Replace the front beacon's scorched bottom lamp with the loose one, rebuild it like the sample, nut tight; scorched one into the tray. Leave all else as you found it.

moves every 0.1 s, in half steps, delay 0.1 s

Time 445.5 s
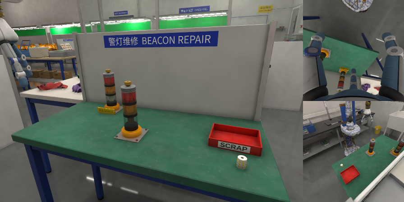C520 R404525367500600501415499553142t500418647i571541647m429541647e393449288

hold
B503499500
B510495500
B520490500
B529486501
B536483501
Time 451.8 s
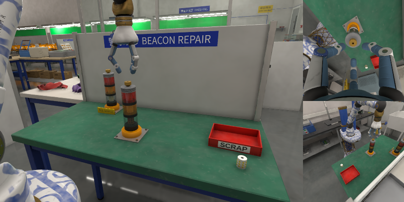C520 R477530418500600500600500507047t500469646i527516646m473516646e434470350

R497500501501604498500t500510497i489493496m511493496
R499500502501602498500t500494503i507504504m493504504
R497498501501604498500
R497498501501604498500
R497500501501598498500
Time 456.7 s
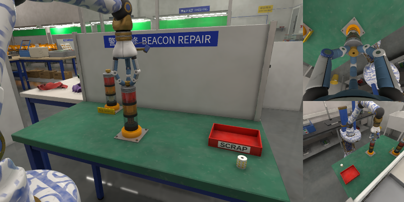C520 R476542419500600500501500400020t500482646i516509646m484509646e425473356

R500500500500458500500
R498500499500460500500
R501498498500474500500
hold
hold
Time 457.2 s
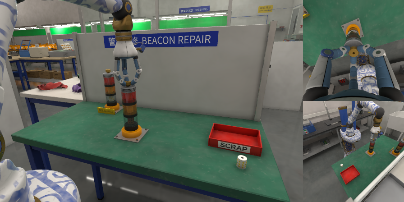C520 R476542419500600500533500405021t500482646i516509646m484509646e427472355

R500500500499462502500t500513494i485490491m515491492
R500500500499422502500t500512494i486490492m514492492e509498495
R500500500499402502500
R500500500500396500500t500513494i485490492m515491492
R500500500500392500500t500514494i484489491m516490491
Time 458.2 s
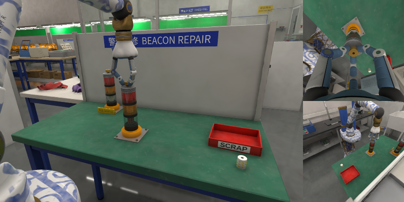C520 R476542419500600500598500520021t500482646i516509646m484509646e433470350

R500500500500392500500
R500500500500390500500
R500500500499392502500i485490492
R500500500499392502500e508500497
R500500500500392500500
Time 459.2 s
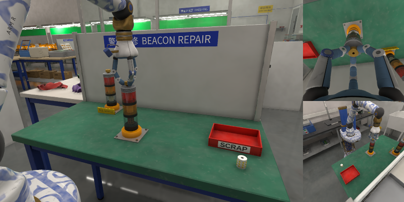C520 R476542419500600500444500583021t500482647i516509646m484508646e441469347

R497502501499390502500
R500500500499392502500
R500502500500394500500
R498502499500394500500
R498502499499390502500
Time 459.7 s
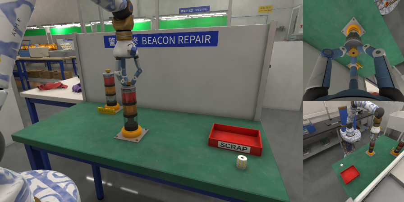C520 R476542419500600500400500499021t500482647i517508646m484509646e444469345

R500502500499390502500i485491492m514491492
R500502500500394500500e507500499
R498502499499396502500
R498504499499418502500e543506486
R497506501499442502500e579516476
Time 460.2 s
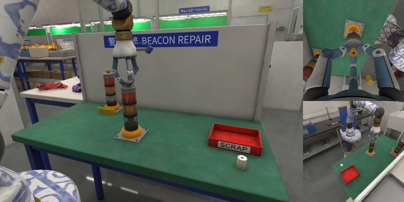C520 R476542419500600500451500413021t500482647i517508646m485509646e450469343

R497504501499456502500e597526473
R497504501499458502500e602538478
R499502502502470501500e578536482
R500500500502486501500
Ri484490491m513489492
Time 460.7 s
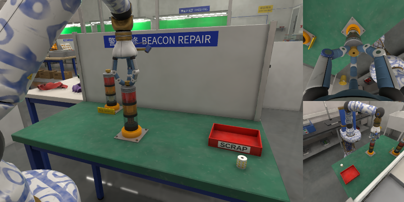C520 R476542419501600500484500401021t500482647i517509646m485509646e469475338

hold
Rt500512495i486492493m511491494
R497502501499502502500t500506497i493496497m505496497
R499502502499506502500t500500499i500500501m500501500
R499502502500528500500t500499500i501500500m499501500
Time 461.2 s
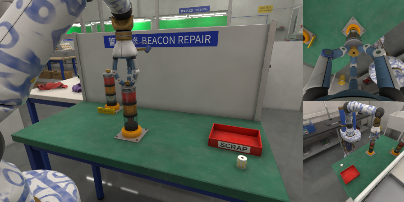C520 R476542419500600500485500401022t500482647i518509647m484510646e470476338

R498502499500560500500t500498500i501501500m499500500
R500500500500588500500t500498500i501501499m498500500
R500500500500602500500t500497500i502502499m497501500
R500500500501610498500t500497500i502502499
R501498498501610498500t500497500
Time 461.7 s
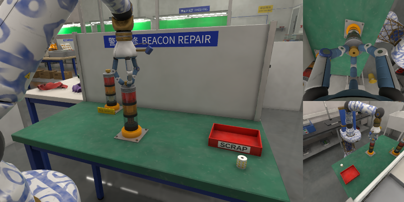C520 R476542419500600500426500432028t500478647i521511646m482511646e466474339

R501498498500610500500i500501500
R500500500500610500500m499500500
R500500500500610500500
R500500500498610499500
R500500500498610499500m499501500
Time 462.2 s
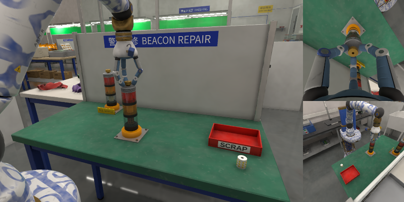C520 R476542419500600500403500525031t500476647i521512646m480511646e460471340

R500500500501610498500
R501498498501608498500
R501498498500610500500e489498504
R502500501500610500500
R502500501500610500500
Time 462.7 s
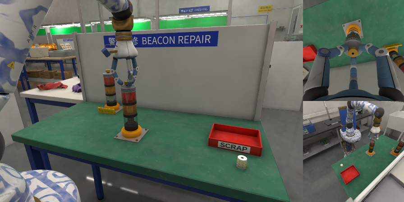C520 R476542419500600500469500595032t500476647i521512646m479512646e455470341

R500498500501610498500
R500500500501608498500
R500500500500612500500
R500500500500610500500
R500500500501610498500
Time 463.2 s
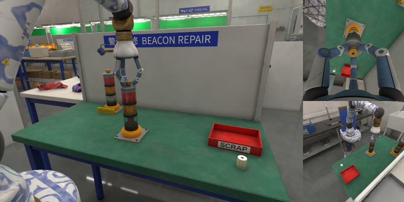C520 R476542419500600500571500570032t500476647i521512646m479512646e450469343

R499500497501610498500
R501500498500610500500
R500498500500610500500
R500498500501608498500
R500498500501610498500
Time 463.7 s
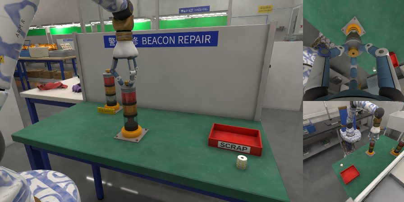C520 R476542419500600500599500489032t500476647i521512646m479512646e447469344

R500500500501610498500
R500500500500610500500
R500500500500610500500e494500504
R501500498501608498500
R501500498501610498500
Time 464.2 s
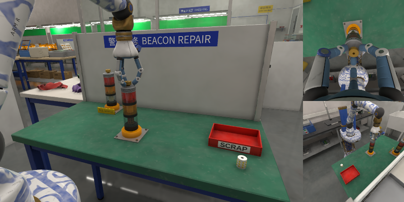C520 R476542419500600500544500410032t500476647i521512646m479512646e443469346

R498498499501612498500
R500500500500592500500
R502500501498564499500e484504511
R502502501498548499500e461508524
R500502500500542500500e432516540
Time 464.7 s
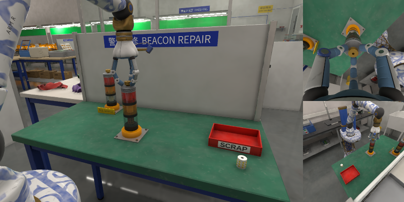C520 R476542419500600499463499407032t500476647i521512646m479512646e438469349

R498498499501538498500e421524546
R500494500501524498500
Re482508512
hold
hold
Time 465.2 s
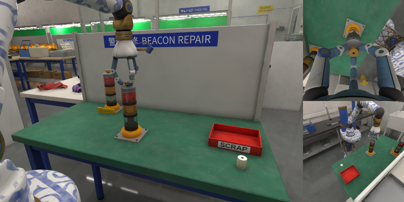C520 R476542419500600500447500415032t500476647i521512646m479512646e427473355

Rt500503500i498499500m502499500
Rt500505500i496498500m503498500
Rt500505500m503498500
Rt500505500i496498500m503498500
Rt500501500i496498500m504498500
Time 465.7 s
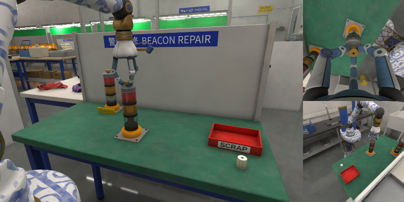C520 R476542419500600500447500415024t500481647i518510647m482511647e427473355

Rt500502500i499500500m501499500
Rt500506497i493496497m507496497
Rt500512494i488493493m512493493
R500500500500494500500t500514493i484491491m516491491
R500498500500460500500
R501498498500424500500
R501498498499400502500
R501498498499394502500i486491492
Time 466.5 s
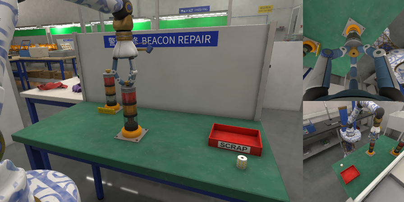C520 R476542419500600500472500404021t500482646i516510646m483510646e428472354

R501498498500390500500
R501498498500390500500
R501498498499390502500
R501498498499388502500
R501498498499390502500
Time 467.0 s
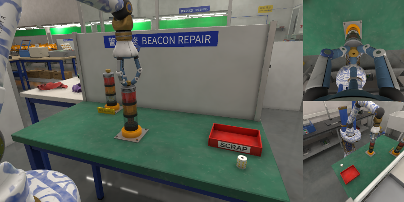C520 R476542419500600500565500424021t500482646i516509646m483510646e433470351

R501498498499392502500
R503498499500392500500
R503498499500390500500
R503500499499390502500
R503500499499390502500
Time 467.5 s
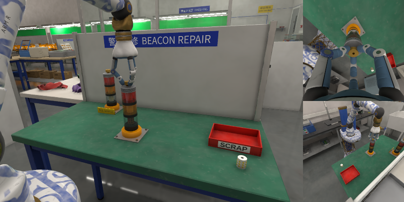C520 R476542419500600500599500513021t500482646i516509646m484510646e437469348

R503498499499392502500
R503498499499392502500
R503500499500390500500
R503500499500388500500
R502498501499392502500e507500499
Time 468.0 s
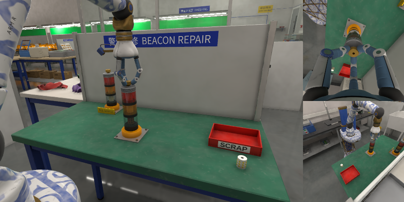C520 R476542419500600500542500591021t500482646i517509646m484510646e441468346

R502500501499390502500
R500500500500388500500
R500498500500388500500
R500500500499392502500
R501500498499390502500i484492492m513491493
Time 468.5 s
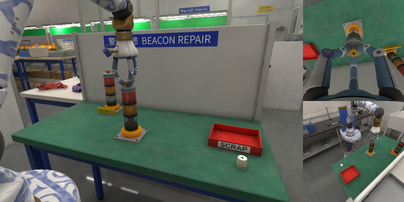C520 R476542419500600500447500585021t500482646i517509646m484510646e444468345

R501500498500390500500
R500500500500390500500
R500500500499388502500
R500500500499390502500
R500500500500390500500
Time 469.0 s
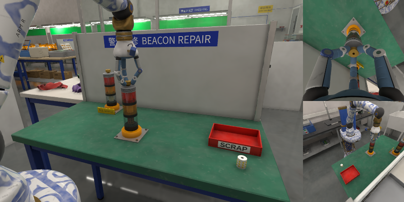C520 R476542419500600500400500501021t500482646i516510646m483510646e448469344

R500500500500390500500
R501500498500390500500i486491492m515491492
R501500498499394502500
R501500498499418502500
R498502499499442502500e546512485
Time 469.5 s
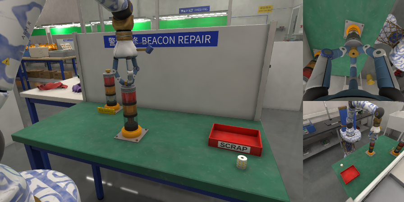C520 R476542419500600500444500417021t500482646i516509646m483509646e452469342

R498502499500454500500e580524477
R500502500499458502500e598538476
R500498500502468501500e580538483
hold
hold
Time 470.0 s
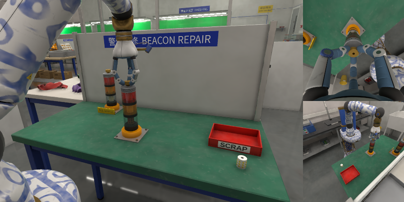C520 R476542419500600500484500401021t500482646i516509646m484509646e469475338

hold
R500500500499504502500t500509496i489493494m511494494
R500500500500512500500t500503499i496498499m504498499
R500500500500540500500t500499500i500501500m499500500
R501500498500572500500t500498500i501501500m499500500
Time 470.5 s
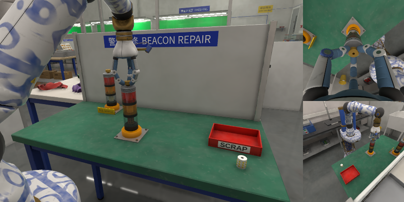C520 R476542419500600500482500402022t500482646i517509646m484510646e470476338

R500500500500594500500t500498500i501501500m498500500
R500500500500606500500t500498500i502501500m498500500
R500498500498608499500i502501500
R500498500498608499500
R500500500501608498500t500498500i501501500m499501500
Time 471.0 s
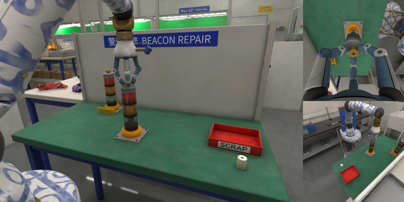C520 R476542419499600500415499447027t500478647i519510646m481511646e464473339

R500500500501610498500m499501500
R500500500500610500500m499501500
R500500500500610500500i501501500
R500500500500610500500
R501498498499608497500e488496503
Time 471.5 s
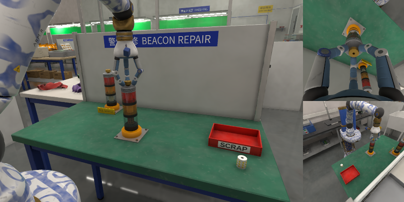C520 R476542419500600500414500552031t500476647i520512646m480512646e457470340

R500498500498608499500
R500500500500608500500
R500500500501612498500
R501500498501612498500
R500498500500610500500
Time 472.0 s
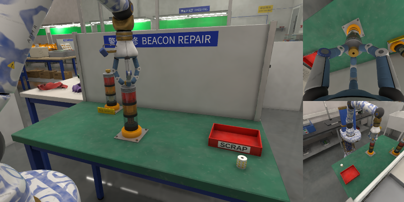C520 R476542419500600500486500599031t500476647i521512646m480512646e454470341

R500500500500610500500
R500500500501610498500
R500500500501610498500
R500498500500608500500
R500500500500608500500
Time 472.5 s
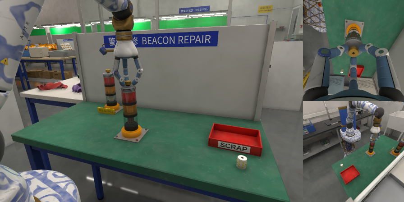C520 R476542419500600500577500564031t500476647i521512646m480512646e450469343

R500500500501608498500
R500500500501610498500
R500498500501610498500
R500498500501610498500
R500498500501610498500
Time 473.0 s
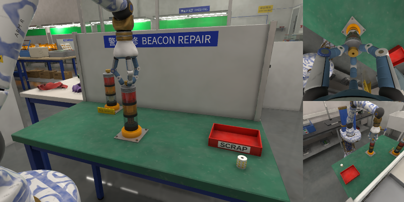C520 R476542419500600500596500471031t500476647i521512646m480512646e446469344

R500500500500610500500
R500500500500612500500e494500504
R500500500501610498500
R501500498501610498500
R498500499501604498500
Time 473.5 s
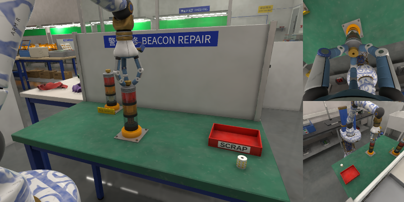C520 R476542419500600500527500404031t500476647i521512646m480512646e443468346

R500500500500580500500
R500500500498556499500e476504515
R501502498498544499500e444512532
R498500499500540500500e423520545
R497494501501532498500e430522539
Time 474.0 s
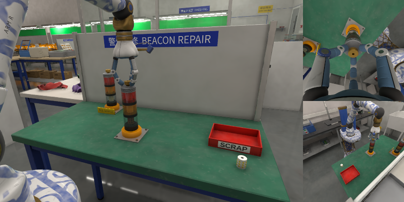C520 R476542419500600499460499408031t500476647i521512646m480512646e436470350

R502494501501518498500
hold
hold
hold
Rt500505500i497498500m504498500
